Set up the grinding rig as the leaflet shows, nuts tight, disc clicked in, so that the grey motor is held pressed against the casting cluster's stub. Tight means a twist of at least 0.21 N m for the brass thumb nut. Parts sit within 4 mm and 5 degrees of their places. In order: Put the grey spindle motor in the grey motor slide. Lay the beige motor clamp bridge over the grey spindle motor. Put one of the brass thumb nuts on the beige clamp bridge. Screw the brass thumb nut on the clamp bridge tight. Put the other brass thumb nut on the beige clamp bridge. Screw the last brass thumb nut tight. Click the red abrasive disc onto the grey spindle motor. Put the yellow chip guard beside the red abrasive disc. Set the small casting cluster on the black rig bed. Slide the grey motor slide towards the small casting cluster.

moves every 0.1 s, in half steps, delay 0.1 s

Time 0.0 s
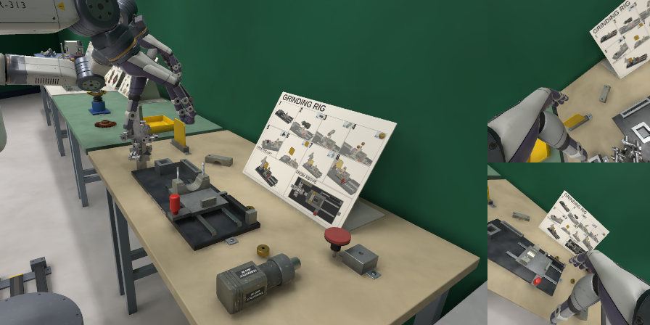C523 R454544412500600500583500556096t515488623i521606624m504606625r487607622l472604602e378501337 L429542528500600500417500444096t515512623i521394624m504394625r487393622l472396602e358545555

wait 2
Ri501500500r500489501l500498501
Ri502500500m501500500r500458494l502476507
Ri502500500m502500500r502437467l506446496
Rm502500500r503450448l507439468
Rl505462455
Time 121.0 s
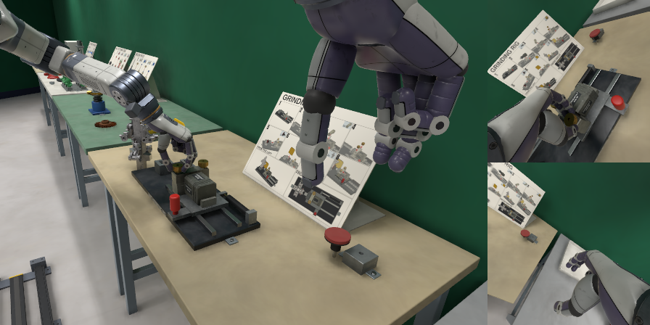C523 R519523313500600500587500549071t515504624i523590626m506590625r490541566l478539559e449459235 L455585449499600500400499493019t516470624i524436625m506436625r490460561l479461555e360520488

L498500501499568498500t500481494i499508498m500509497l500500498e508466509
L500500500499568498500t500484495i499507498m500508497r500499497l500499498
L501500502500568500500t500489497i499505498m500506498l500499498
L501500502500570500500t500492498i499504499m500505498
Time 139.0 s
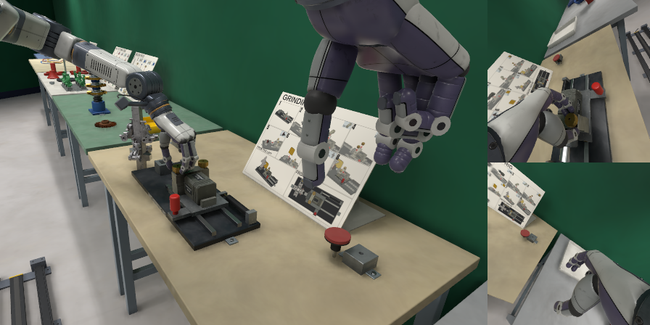C523 R519523312500600500587500549071t515504624i523590626m506590625r490541566l478539559e449459235 L455585449499600500408500538030t515476624i524431625m506431625r490460565l478461559e362511490

L500500500500420500500e491558484
L501500502500402500500
L501500502500390500500
L503498500503384500500t500499500m500501500
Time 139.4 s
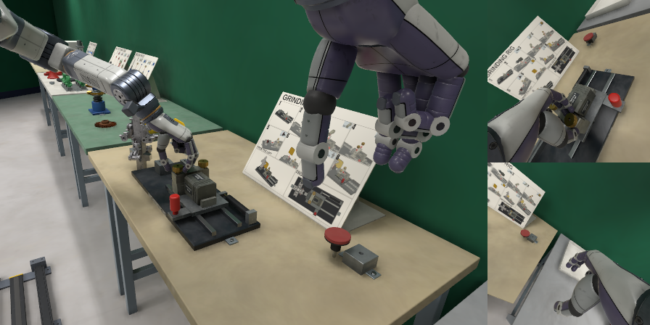C523 R519523312500600500587500549071t515504624i523590626m506590625r490541566l478539559e449459235 L455585449499600499402499482030t515476624i524431625m506431625r490460566l478461559e360521487

L501500502503400500500t500495500i500504500m500505500
L500500500501422502500
L499500498500450503500t500496500
L499500498t501492498i499501500m500503499
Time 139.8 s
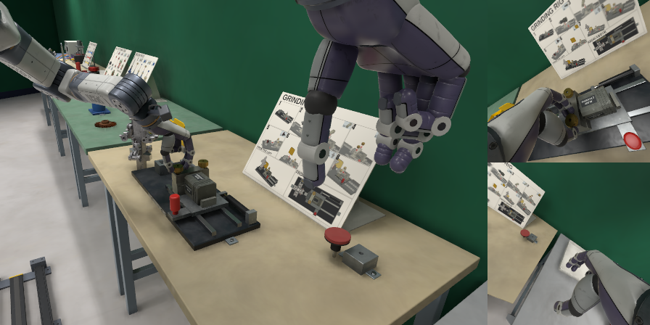C523 R519523312500600500587500549071t515504624i523590626m506590625r490541566l478539559e449459235 L455585449501600499437500423024t515474625i524434625m506434625r490460566l478461559e371540480

L500502500503494503500t502481494i498507498m499509496r500500497l501500498
Lt504471489i498513496m499514493
Lt502481494i499508498m499510496r500500497l501499497
L498500501500506500500t502484495i499507498m500509497r500500497
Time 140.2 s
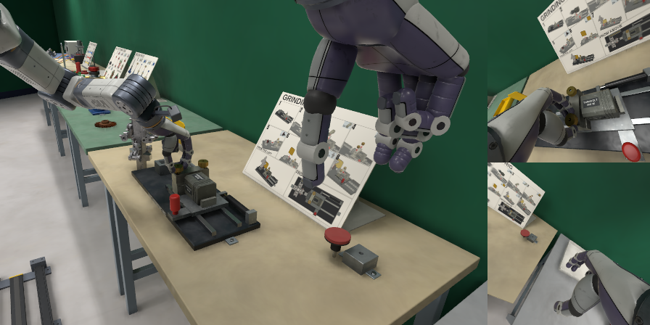C523 R519523312500600500587500549071t515504624i523590626m506590625r490541566l478539559e449459235 L455585449500600500445500417020t515470624i524435625m506435625r490460564l479461558e374543477

L498500501500526500500i499506498m500508497r500500497l501500498
L498500501500550500500t501485495r500500497l500500498
L500502500500580500500r500500497l500500498
L500502500498602501500t500483495i499507498l500500498
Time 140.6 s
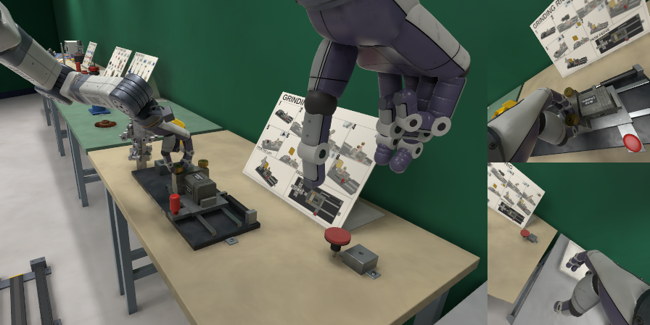C523 R519523312500600500587500549071t515504624i523590626m506590625r490541566l478539559e449459235 L455585449500600500431500428020t516471624i524435625m506435625r490460560l479460555e370539480

L500500500497610500500t501479493i499508497m500510496r500499498l500499498
L500500500497608500500t501475491i498511497m500512495r500499498l500499498e468404530
L500500500499592498500e490424522
L500500500497578497500t502474490i498512496m499514494r500499499l500499499e503440516
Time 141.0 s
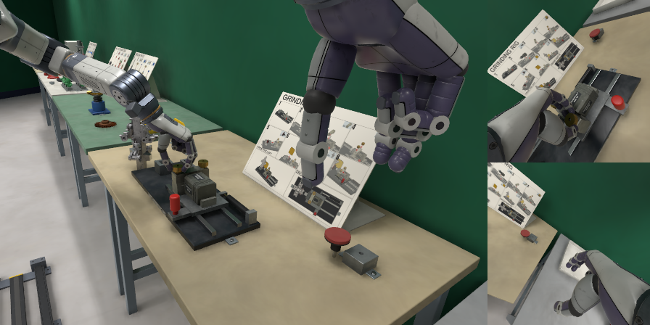C523 R519523313500600500587500549071t515504624i523590626m506590625r490541566l478539559e449459235 L455585449499600500400499493020t515470624i524436624m506435625r490459558l479459552e360520488

L500500500497570497500t501475491i498511497m499513495l500499499
L501500502499570498500t501477492m500512495r499499499
L501500502500568500500t501478493i499509497m501511496r499499499
L501500502500568500500t501480494i499509497m500510496r499499499
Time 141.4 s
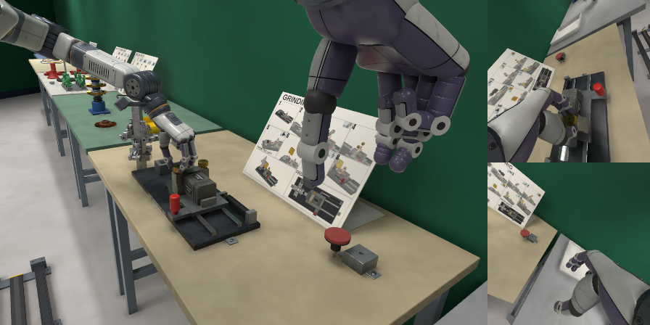C523 R519523312500600500587500549071t515504624i523590626m506590625r490541566l478539559e449459235 L455585449500600500411500545019t515470624i523436625m505436625r490458557l478458551e362512490

L502500499499576498500t500482495i499508498m500509497r500499499
L502500499499590498500t500484495i499507498
L502500499499600498500t500485495i499506498m500508497r500499500
L502500499500608500500t500486496
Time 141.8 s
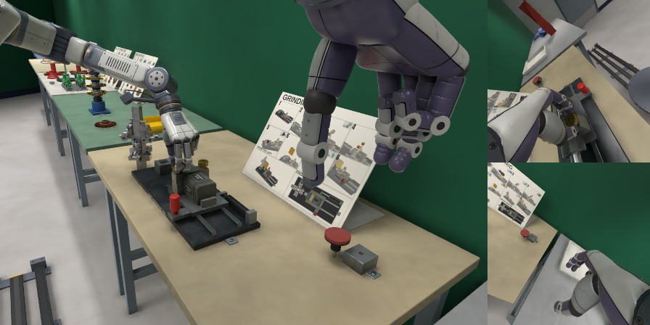C523 R519523312500600500587500549071t515504624i523590626m506590625r490541566l478539559e449459235 L455585449500600500447500585020t515471624i524436625m506435625r490457556l478458551e368516490

L502500499500612500500i499505499e596532482
L502500499500614500500t500484495i499507498
L500500497501616502500t500482494m500509496e601514476
L500500497501616502500t499482495
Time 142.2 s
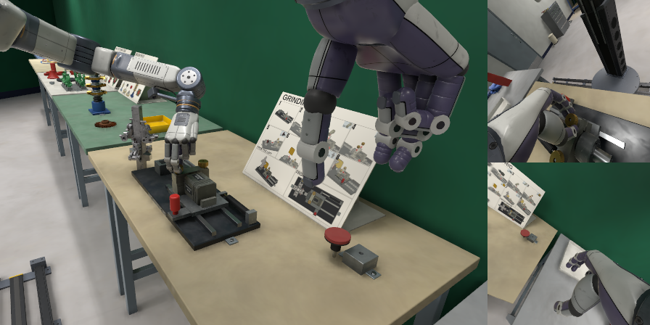C523 R519523313500600499587500549071t515504624i523590626m506590625r490541566l478539559e449458235 L455585449501600499522501598020t515471624i524436625m506436625r490457556l478458551e386522487

L500500497501608502500t500488497i499504499m500506498e581500474
L500500497501588502500t500497500i500501500m500501500
L500500497503556500500t500501500i500498500m500498500
L499500498503506500500t499503500i500496500m500496500
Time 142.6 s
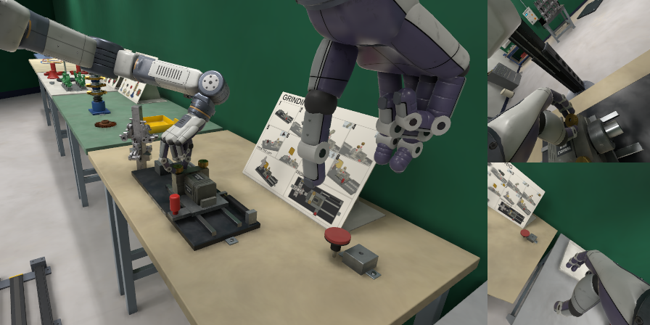C523 R520523313500600499587500549071t515504624i523590626m506590625r490541566l478539559e449459235 L455585449500600498582501557021t516472624i524436625m506436625r490457556l478458551e402523482

L499500498501458502500
L498500501501418502500
L500500503501398502500i500501500e430492527
L497500503500388500500i500501500m500499500
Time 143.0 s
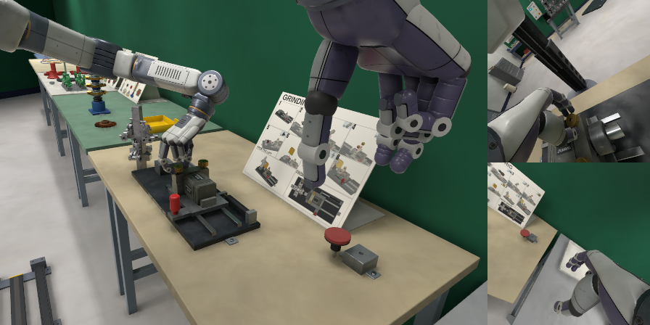C523 R520524312500600500587500549071t515504624i523590626m506590625r490541566l478539559e449459235 L455585448500600499568500573028t515475624i524432625m506432625r490457556l478458551e398524483

L498500501500386500500i500499500r500502504l501502502
L500500500500386500500r500501504l501503503
L500500500500388500500r500503505l500502505
L498500501499390498500r500501505e413456515
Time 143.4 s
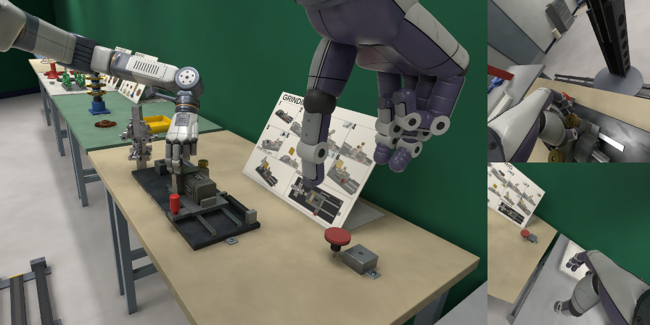C523 R519523312500600500587500549071t515504624i523590626m506590625r490541566l478539559e449459235 L455585449500600500495500600029t515475624i524432625m506431625r490458559l479460553e380520488

L500498500499396498500r500501505l500500502
L499500498500408500500r500499503l501500502
L497500497500422500500r500500502
L499500498500430497500l501500502
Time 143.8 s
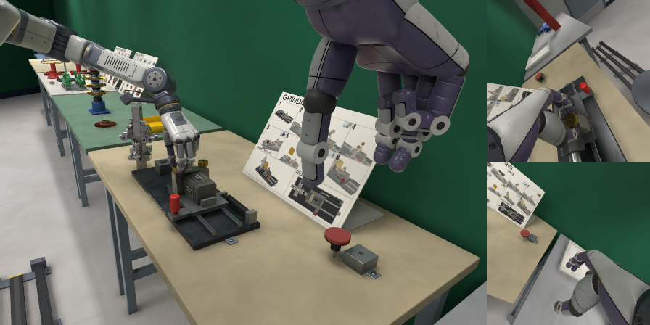C523 R519523312500600500587500549071t515504624i523590626m506590625r490541566l478539559e449459235 L455585449499600500429499571029t515475624i524431625m506431625r490460564l478461557e366513490

L499500498500432497500r500500501l500500502e475504495
L500500497500430500500e478524493
L502500499500428500500e482540489
L502500499500420500500e494556484
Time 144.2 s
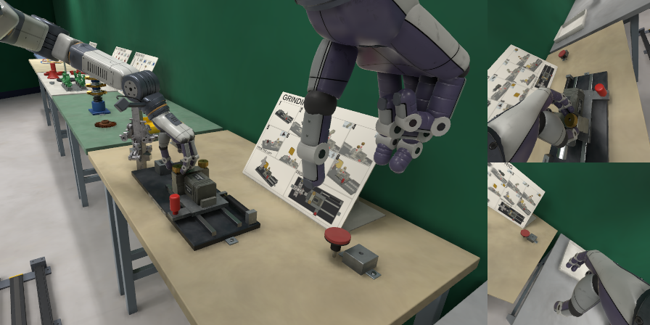C523 R519523312500600500587500549071t515504624i523590626m506590625r490541566l478539559e449459235 L455585449499600500404500528029t515475624i524431625m506431625r490460566l479461559e360513490

L501500502500406500500
L503498503500394500500
L503498500503388500500
L502500499501396502500t500495500i500504500m500505500
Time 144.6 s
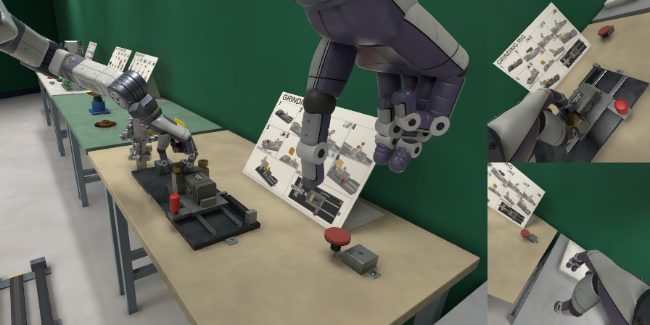C523 R519523312500600500587500549071t515504624i523590626m506590625r490541566l478539559e449459235 L455585449500600498406500465029t515475624i524431625m506431625r490459566l478461559e362526486

L499500498501418502500
hold
L500500500503510503500t501494499i499501500m500502499
L500502500501538502500t503482494i499506498m500508496r500500498l501500498
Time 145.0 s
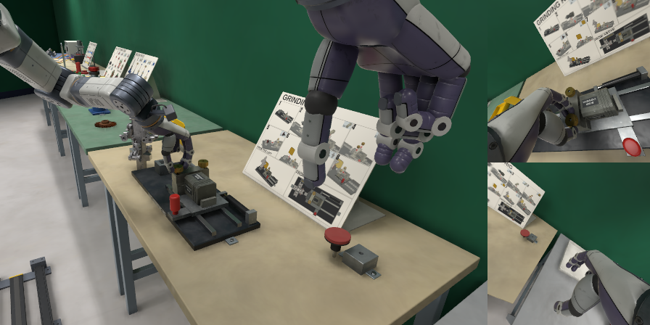C523 R520523312500600500587500549071t515504624i523590626m506590625r490541566l478539559e449459235 L455585449501600499440500420023t514473625i524434625m506434626r490459566l478461559e371542478

L500502500500540500500t504471489i498512496m499513494r500500497
L500500500500540500500l501499497
L501500502500548500500t501477492m500511496r500500497
L501500502500544500500t501475491m500512496r500500497l500500498
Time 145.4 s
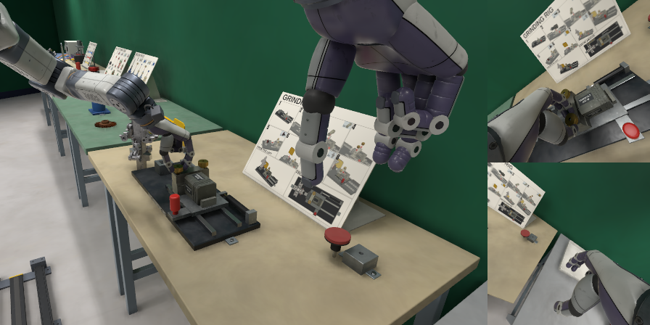C523 R519523312500600500587500549071t515504624i523590626m506590625r490541566l478539559e449459235 L455585449500600500421500439019t516470624i523435625m505435624r490460563l479461557e366536482

Lt501474490r500500497l500500498
Lt500476491m500511496r500500497l500500498
Lt499483494i499507498m501507497l500499498
Lt498486496i499506499m501506498r500499497l500499498
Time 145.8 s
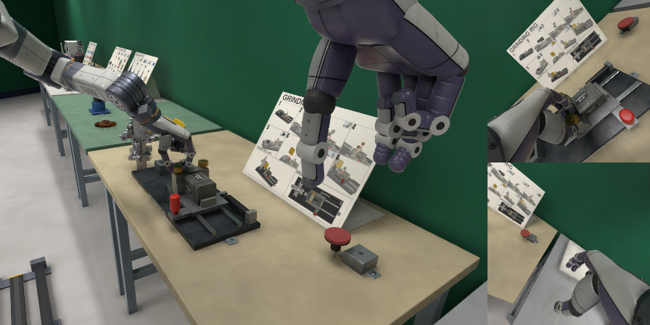C523 R519523312500600500587500549071t515504624i523590626m506590625r490541566l478539559e449459235 L455585449500600500411500455019t516470624i523435625m505436625r490460560l479460554e363530484

L502500499500504500500t499484495i499507498m500507497l500499498
L502500499500514500500t500478492i499509497m499510496
L502500499500528500500r500499499l500499499
L500500500500548500500t501476492i499510497m500511496
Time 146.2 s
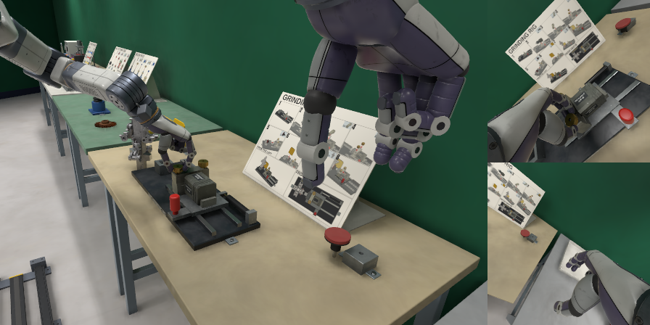C523 R519523312500600500587500549071t515504624i523590626m506590625r490541566l478539559e449459235 L455585449500600500409500459020t515471624i523436625m506435625r490459557l478459552e362529485

L501500502500562500500r499499499
L500500500498568501500t501477492r499499499
L500500500498570501500t501473490i498511497m500513495
L502500499499570498500t502470488i498513496m499515494
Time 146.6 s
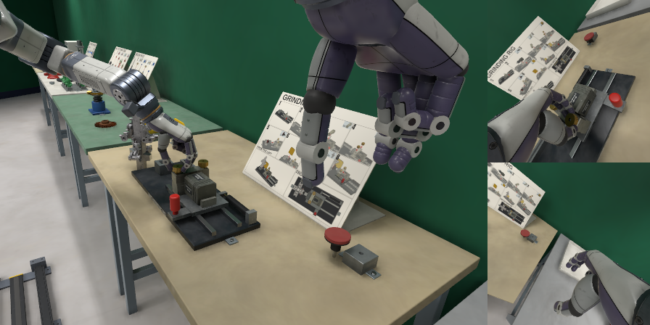C523 R519523312500600500587500549071t515504624i523590626m506590625r490541566l478539559e449459235 L455585449499600500400499498020t515470624i524436625m506435625r490458556l478458551e359520488

L502500499499570498500t503467486i498515495m499516493
L500500500499570498500t502470488i498513496m499514494
L502500499500566500500t500469487
L502500499499552498500t499468486i497515495m500514494
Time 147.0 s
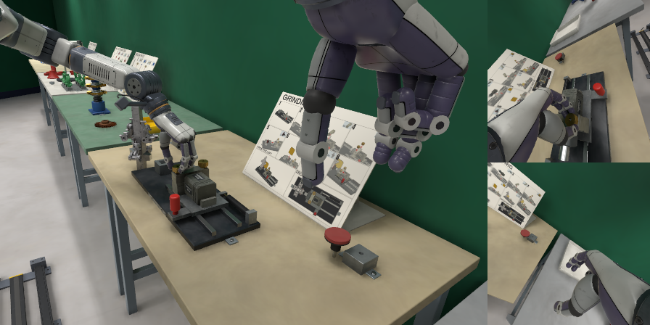C523 R519523313500600500587500549071t515504624i523590626m506590625r490541566l478539559e449459235 L455585449500600500411500546019t517470624i524436625m505437625r490457556l478458551e360516489

L500500497499536498500
L500500497500528500500t497468486
L502500496500526500500
L502500496500524500500
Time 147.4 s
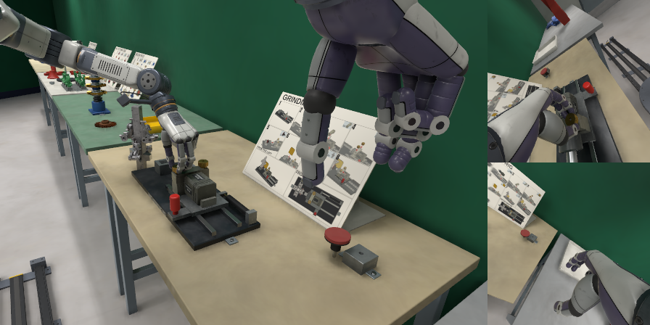C523 R519523313500600500587500549071t515504624i523590626m506590625r490541566l478539559e449459235 L455585449500600499428501569018t519470624i523435625m504437625r490457556l478458551e363518489

L502500496500524500500t495468486
L502500496500526500500
L502500499500498500500
hold
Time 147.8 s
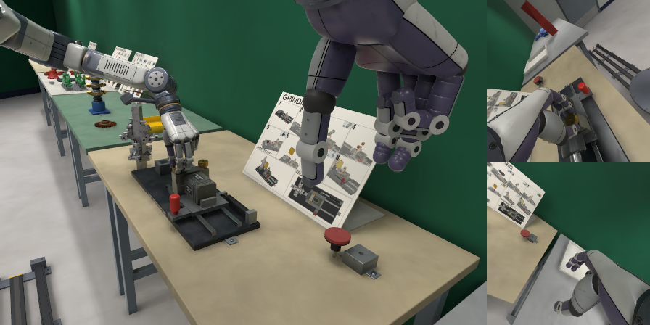C523 R519523313500600500587500549071t515504624i523590626m506590625r490541566l478539559e449459235 L455585449501600499441501580018t519470624i523435625m504437625r490457556l478458551e366520488

Lt494468486m501513494
hold
hold
L502500499500500500500
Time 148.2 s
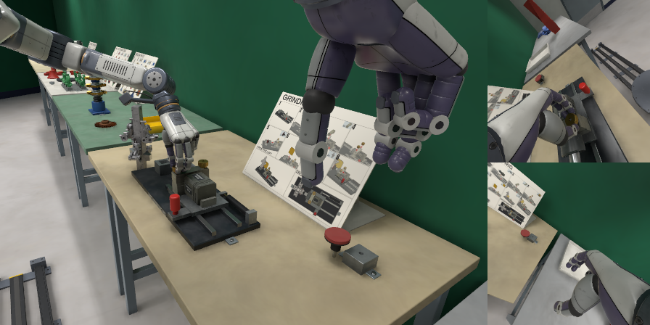C523 R519523312500600500587500549071t515504624i523590626m506590625r490541566l478539559e449459235 L455585449501600499436501577018t517470624i523436625m505437625r490457556l478458551e364519489

Lt493468486
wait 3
Lt496483495i499508498m501507497
L502500499501502502500t501500500i500501500m500501500
Lt500502500i500498500m500498500
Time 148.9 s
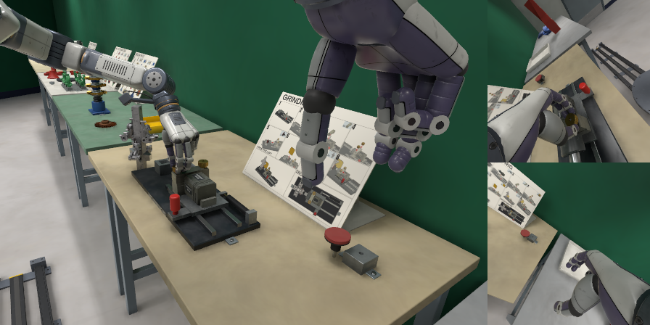C523 R519523312500600500587500549071t515504624i523590626m506590625r490541566l478539559e449459235 L455585449501600499436502577019t517471624i523435625m505437625r490457556l478458551e364519489

L502502499t499503500i500496500m500496500
Lt498505500i500494500m500494500r500501502l500501501
L500500500t497505499m501495500r500501504l501502505
Li500499500l500501503
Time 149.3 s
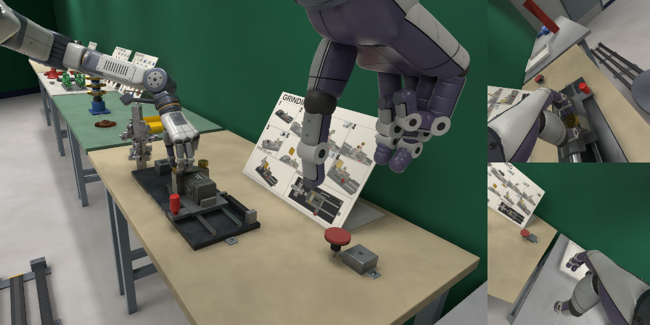C523 R519523312500600500587500549071t515504624i523590626m506590625r490541566l478539559e449459235 L455585449500600499437501577030t517476625i524430625m505432625r490458557l478459552e365519488

Lt499501500r500501506l501502503
Lt499499500l501502503
Lr500501505
Lt500499500r500500502
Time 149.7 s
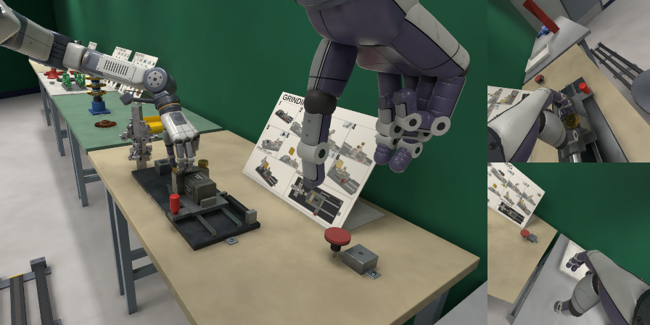C523 R519523312500600500587500549071t515504624i523590626m506590625r490541566l478539559e449459235 L455585449500600499437501577032t515478624i523430625m506430625r490460564l479462557e365519489

Lr500500502l500500501
Ll500500501
hold
Ll500499501
Lt500496500i500504500m500504500
L503500500500502500500
L503500500500504500500i500504500m500504500
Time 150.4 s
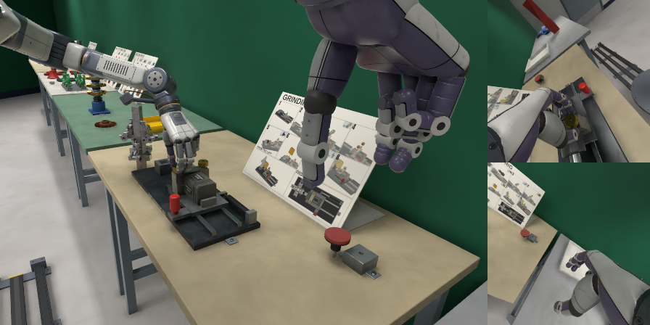C523 R519523312500600500587500549071t515504624i523590626m506590625r490541566l478539559e449459235 L455585449500600499437501577028t515475624i524432625m506432625r490460566l478461559e365519489

Lt500501500i500504500m500504500
L502500499i500504500m500504500
Li500499500m500504500
L500500500500502500500i500499500m500505500
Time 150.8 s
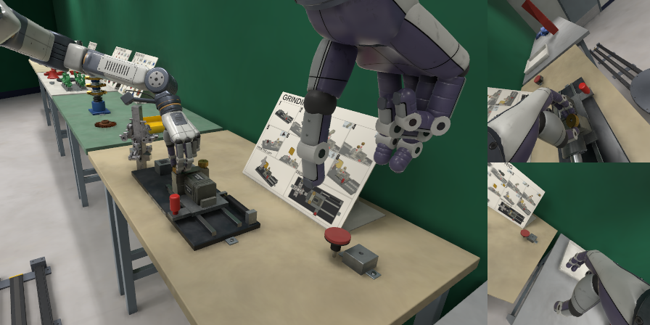C523 R519523312500600500587500549071t515504624i523590626m506590625r490541566l478539559e449459235 L455585449500600499438501578024t515476624i524436626m506437625r490460566l478461559e365520488

L500500500500512500500m500505500
L500500500500524500500t500491498i499506499m500503498r500500499
L500500500500530500500t501484497i499509498m500506497r500500497l501500497
L498500501500530500500m500506497
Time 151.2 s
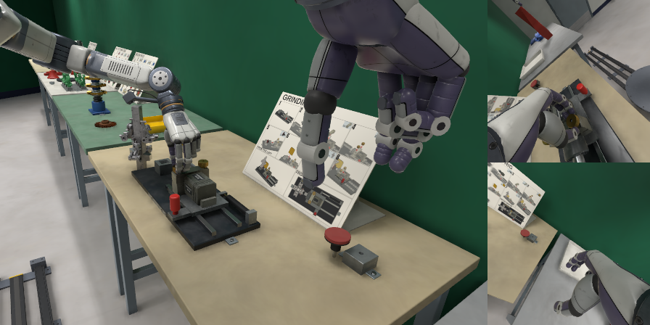C523 R519523312500600500587500549071t515504624i523590626m506590625r490541566l478539559e449459235 L456585449500600499447501585021t516474624i523436625m506439625r490460566l478461559e367521488

L500500500500530500500t500483495i499509497m500508496r500500497
L499500498500532500500t499481494i498511497m500509496r500500497l501499498
L499500498500532500500t499478492i498513495m500510495l501499498
L499500498500532500500t498475491i498515495m500511495r500500497l500499498
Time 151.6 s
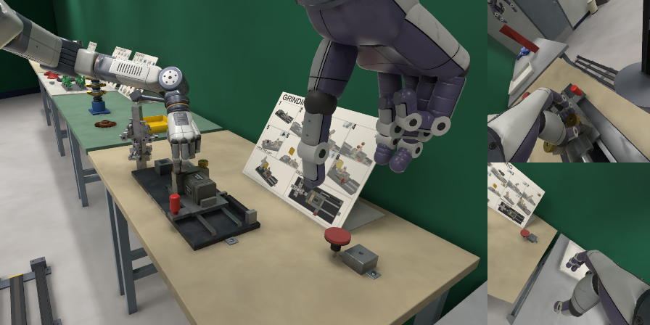C523 R519523312500600500587500549071t515504624i523590626m506590625r490541566l478539559e449459235 L456585449501600499467501594019t519472624i523436625m506440625r490460562l479460555e371524487

L499500498500532500500t497472489i498517494m500512494l500500498
L497500500500530500500t496470488m500513494r500499497l500500498
L497500500500520500500l500499498
Lt495471489r500499498l500499498
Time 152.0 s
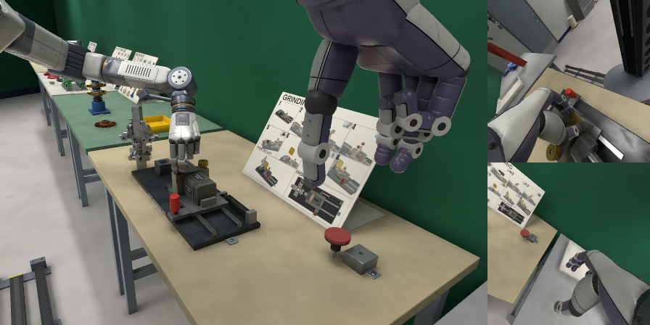C523 R520523312500600500587500549071t515504624i523590626m506590625r490541566l478539559e449459235 L456585449501600499487501599019t520472624i523436625m506440625r490459559l479460553e376526486

hold
Lt494471488r500499498l500499499
hold
Lt496485495i499509497m500507497r500499500
L494500500t501500500i500501500m500501500r500501501l500501500
Lt500502500i500498500m500498500
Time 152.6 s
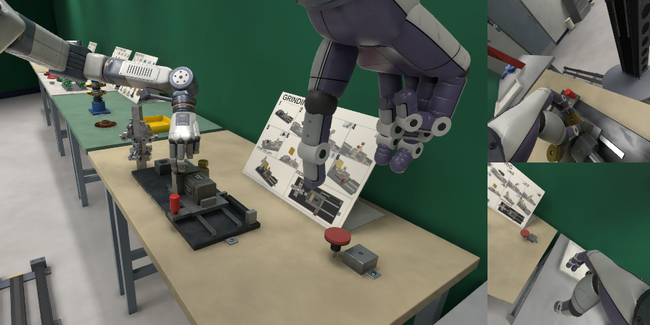C523 R520523312500600500587500549071t515504624i523590626m506590625r490541566l478539559e449459235 L456585449501600499488501599019t520472624i523436625m506440625r490458556l478458551e377527486

Lt500504500i500496500m500496500
Lt498505500i500494500m500491500r500500502l500500501
Lt496504500m500491500r500502503l501501503
Lt496501500i500498500r500501506
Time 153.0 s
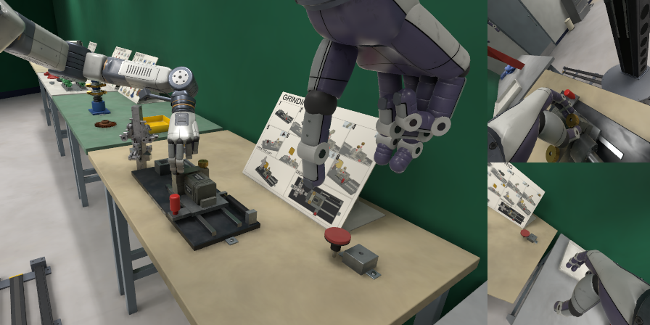C523 R519523312500600500587500549071t515504624i523590626m506590625r490541566l478539559e449459235 L455585449501600499489501599028t520476624i523431626m506434625r490459558l478459551e377527486

L500500500t497499500m500498500l501501505
Lm500501500l500501504
L500498500t499499500r500500502l500501504
L500490500r500500502l500500502
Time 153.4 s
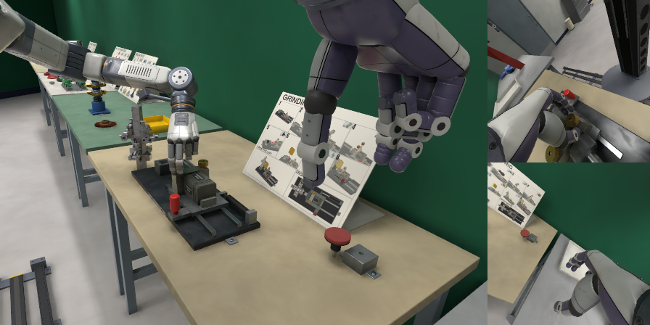C523 R519523312500600500587500549071t515504624i523590626m506590625r490541566l478539559e449459235 L455585449501600499489501599033t516477624i523429626m506429625r490460563l479461557e377527486

L500478500l500500502
L500460500
L500444500r500500501
L500438500
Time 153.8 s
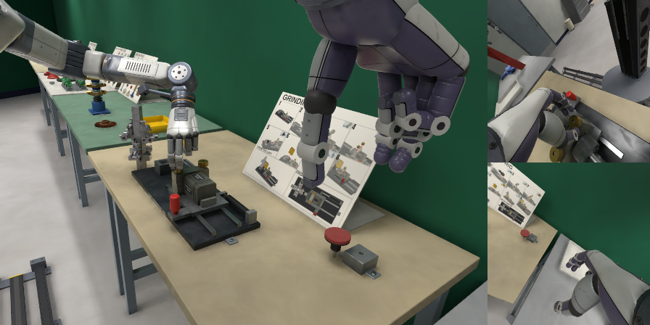C523 R519523312500600500587500549071t515504624i523590626m506590625r490541566l478539559e449459235 L455581449501600499489501599032t516477624i523429626m506430625r490460565l478461559e377525487

L500444500
L500460500
L501474502
L500488500
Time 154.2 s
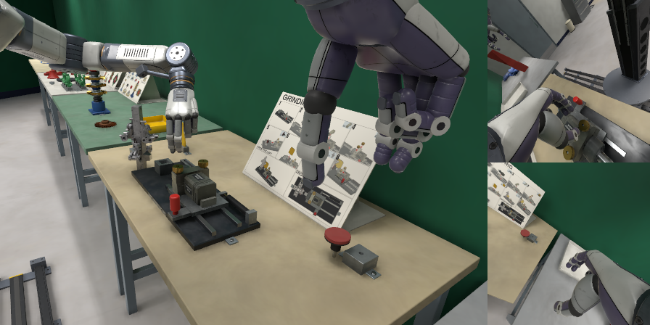C523 R519523312500600500587500549071t515504624i523590626m506590625r490541566l478539559e449459235 L455569449501600499489501599032t516477624i523429626m506430625r490460566l478461560e376522488

L500496500
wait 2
Lt499501501i500499501m500501500
Lt499508502i499490502m499508496
Lt499521502i496477501m499519479
Lt500529499i495471498m500525460
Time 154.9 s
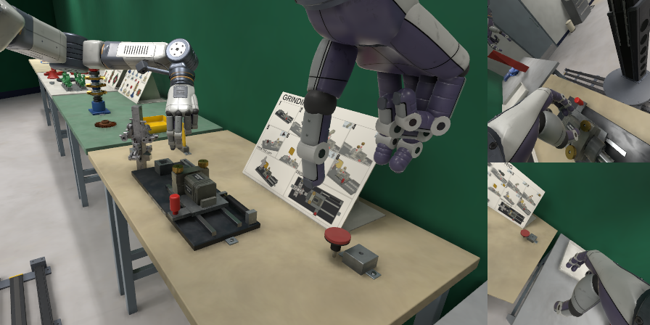C523 R519523312500600500587500549071t515504624i523590626m506590625r490541566l478539559e449459235 L455568449501600499489501599035t515479625i523426627m506432624r490460566l478461560e376521488

Lt500526497i494476496m500516459
Li495487497m501504476
Lt500507498m501502491
Lm500501495
